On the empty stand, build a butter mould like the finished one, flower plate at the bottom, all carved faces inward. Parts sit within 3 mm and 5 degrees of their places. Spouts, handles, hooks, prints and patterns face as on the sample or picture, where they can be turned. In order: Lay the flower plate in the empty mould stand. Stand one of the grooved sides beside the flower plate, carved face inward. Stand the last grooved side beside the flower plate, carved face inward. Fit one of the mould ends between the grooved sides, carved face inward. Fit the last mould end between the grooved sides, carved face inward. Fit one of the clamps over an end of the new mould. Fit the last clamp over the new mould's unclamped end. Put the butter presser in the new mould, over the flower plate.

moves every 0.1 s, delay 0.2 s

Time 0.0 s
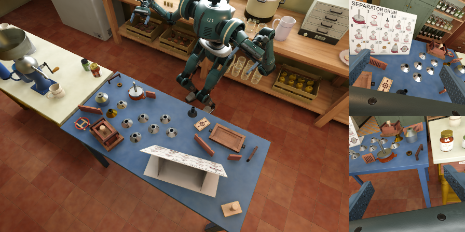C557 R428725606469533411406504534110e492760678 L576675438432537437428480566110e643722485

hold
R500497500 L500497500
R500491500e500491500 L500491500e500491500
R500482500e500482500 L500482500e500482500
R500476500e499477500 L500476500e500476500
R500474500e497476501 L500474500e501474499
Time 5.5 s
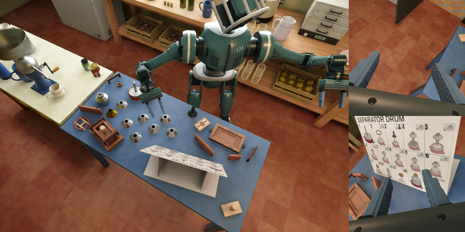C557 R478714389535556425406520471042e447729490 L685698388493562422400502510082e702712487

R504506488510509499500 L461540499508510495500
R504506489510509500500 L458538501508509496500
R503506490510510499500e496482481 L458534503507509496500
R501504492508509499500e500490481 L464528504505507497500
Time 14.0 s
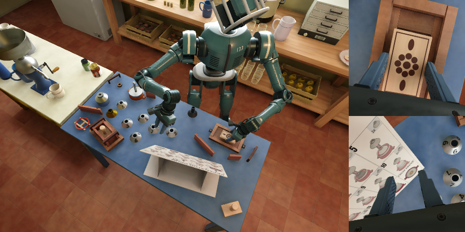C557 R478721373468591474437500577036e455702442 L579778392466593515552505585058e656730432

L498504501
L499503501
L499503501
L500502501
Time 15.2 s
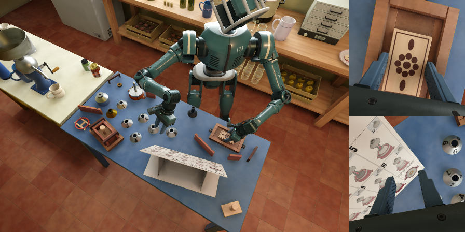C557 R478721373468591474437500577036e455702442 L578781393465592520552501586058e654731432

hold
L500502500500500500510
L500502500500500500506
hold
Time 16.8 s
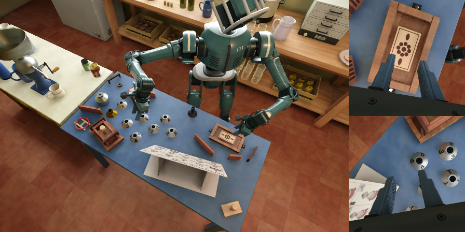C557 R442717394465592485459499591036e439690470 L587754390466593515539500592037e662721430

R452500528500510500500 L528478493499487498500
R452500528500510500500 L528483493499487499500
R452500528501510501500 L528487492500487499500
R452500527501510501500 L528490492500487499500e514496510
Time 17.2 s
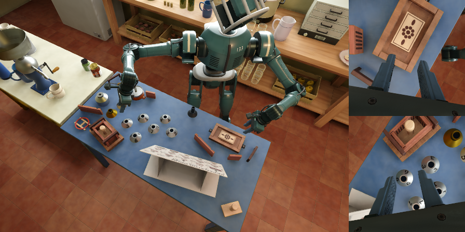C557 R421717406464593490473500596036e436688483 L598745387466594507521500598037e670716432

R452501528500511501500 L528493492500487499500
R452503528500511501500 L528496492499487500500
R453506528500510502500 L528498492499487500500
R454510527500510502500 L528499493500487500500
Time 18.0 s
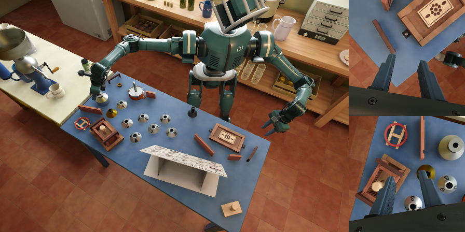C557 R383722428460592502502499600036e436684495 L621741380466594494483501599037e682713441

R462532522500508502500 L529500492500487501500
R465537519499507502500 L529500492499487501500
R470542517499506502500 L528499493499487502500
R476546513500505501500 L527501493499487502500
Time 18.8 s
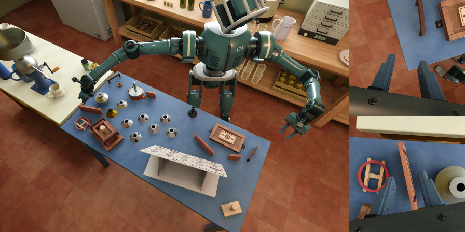C557 R356755444457590510522499598036e436689487 L645742373467592479447500585037e691710453

R500510500
hold
hold
hold
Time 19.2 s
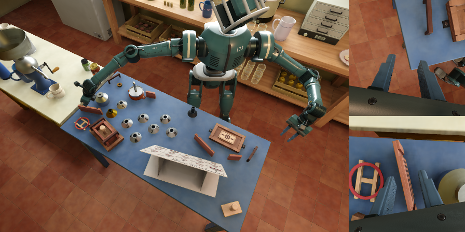C557 R355763445457590510522500597036e436693483 L647745373467592478444500583037e692711454

R500508496500499501500
R499516493
R499520494500499500500
R499519497
R499518499
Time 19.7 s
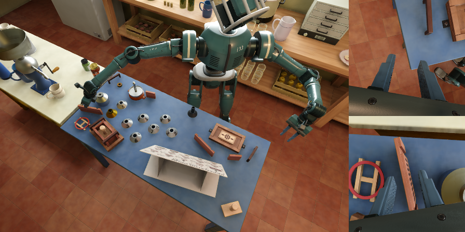C557 R355767443457590510521500598036e437696479 L647745373467592478444500583037e692711454

R500516499
R500513499
R500511500
hold
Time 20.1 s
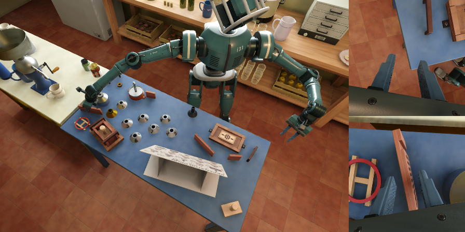C557 R354774443457590509521500598036e438700476 L647745373467592478445500583037e692711454

R500502500
hold
R500500500500500500471
hold
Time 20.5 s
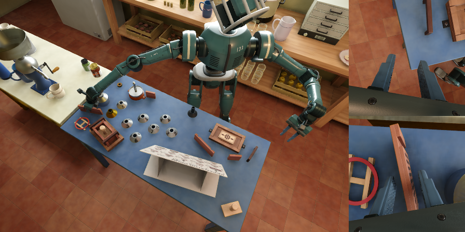C557 R354777443457590509521500598036e439702474 L647745373467592478445500583037e692711454

hold
hold
hold
hold
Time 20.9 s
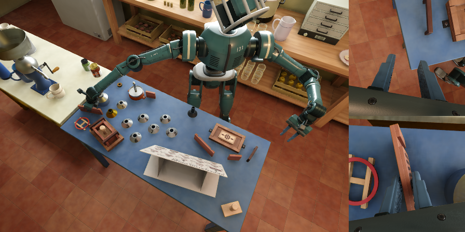C557 R354777443457590509521500598012e439702474 L647745373467592478445500583037e692711454

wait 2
R500488500500500500504
R500475500
R500461501
R504455500500499500500
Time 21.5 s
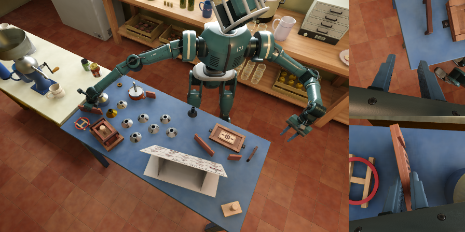C557 R354775442457590509521500598011e439701475 L647745373467592478445500583037e692711454

R514454497500495500500
R526458494500490500500
R538469492500486500500e499477543
R547481490500483499500
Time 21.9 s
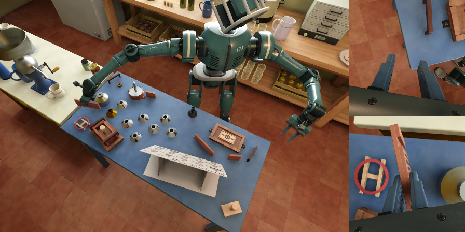C557 R358755441456589507516500599011e435687491 L647745373467592478445500583037e692711454

R552492488500482499500
R552498488500481499500 L500500500
R553501488500481499500
R553502488500481499500
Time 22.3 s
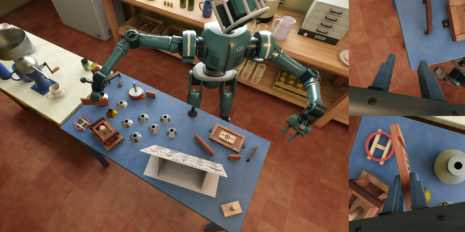C557 R375747438455589498495500600011e437681503 L647745373467592478445500583037e692711454

R554501488500481500500e504495514
R554501488500481500500e503499511
R553501488500481499500
R553501488500481499500
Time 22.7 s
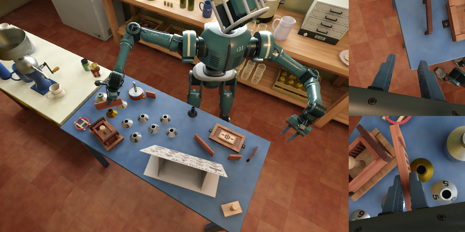C557 R401747432458589484464500593011e439677513 L647745373467592478445500583037e692711454

R554501488501481499500
R554501488501481500500
R553501489500482500500
R553500489500482499500
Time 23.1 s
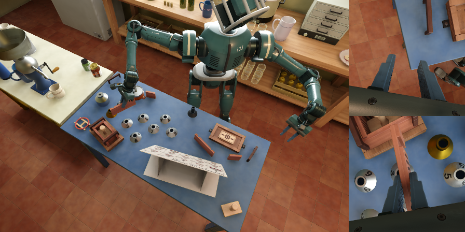C557 R421748428464590475442500581011e440675514 L647745373467592478445500583037e692711454

R554500489500481499500
R554500489500481500500e496509488
R554501490500481500500
R554500489500481499500
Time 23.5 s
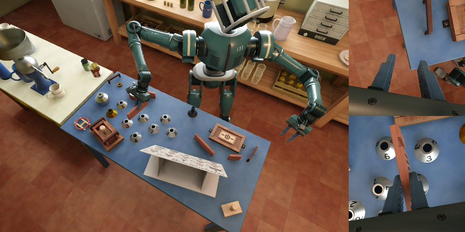C557 R447748423474590465420500560011e438677510 L647745373467592478445500583037e692711454

R554500489500482499500
R554500490500482500500
R554500490500481500500
R554500490500481500500
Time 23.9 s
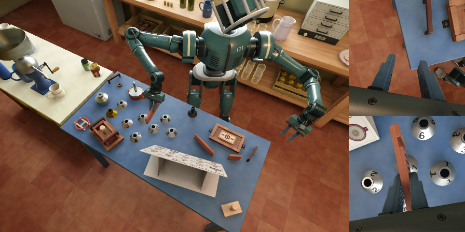C557 R468748419483590459408500538011e437681503 L647745373467592478445500583037e692711454

R554500490500481500500
R554501490500482499500
R554500491500482499500
R554500491500481500500e514520450
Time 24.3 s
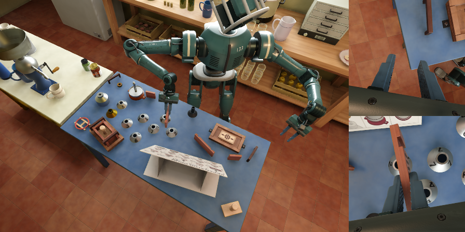C557 R491748415495590456401500511011e436689486 L647745373467592478445500583037e692711454

R555500491500481500500
R555499491500481500500
R554500492500482499500
R554500492500482499500
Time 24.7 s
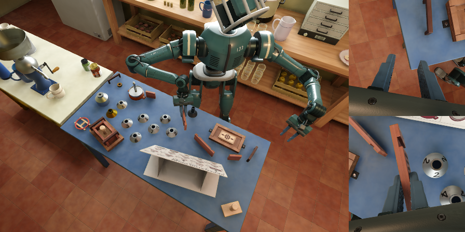C557 R514748411508590457401500483011e441699465 L647745373467592478445500583037e692711454

R554500492500481500500e532510457
R554499492500481500500
R554499492500482499500
R554500492500482499500
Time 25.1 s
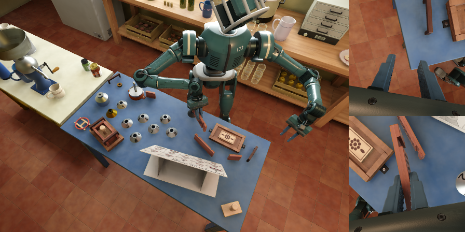C557 R538748407519590461410500456011e454706445 L647745373467592478445500583037e692711454

R553501492499481500500
R553503493499481500500
R551511493500482499500e537505480
R548520493500483499500e535508485
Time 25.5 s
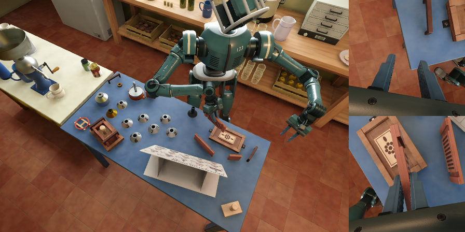C557 R564748403530590469428500430011e475710427 L647745373467592478445500583037e692711454

R540530494500486499500e532513491
R532537496500489500500
R518535498499494500500
R507528499499497499500
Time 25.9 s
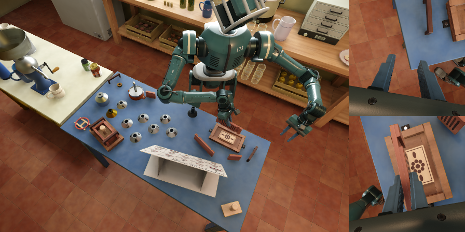C557 R582756401537590476445501417011e487713423 L647745373467592478445500583037e692711454

R500516500
R499506500
hold
hold
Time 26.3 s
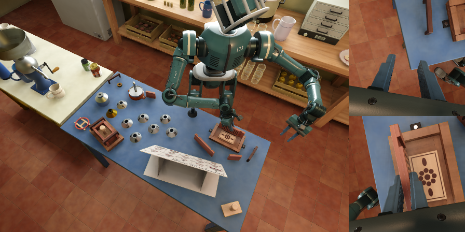C557 R587768400539589478450500413011e491718424 L647745373467592478445500583037e692711454

hold
R499502501
R500504501500500501500
R500505501
R500505501
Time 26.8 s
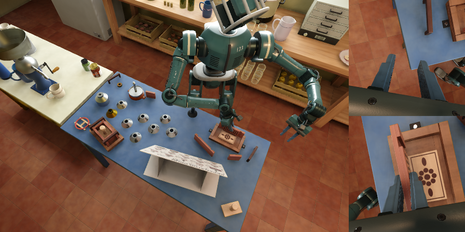C557 R587768400539589478450500413011e491719424 L647745373467592478445500583037e692711454

R500505501
R499505500
R499504500
R500503500
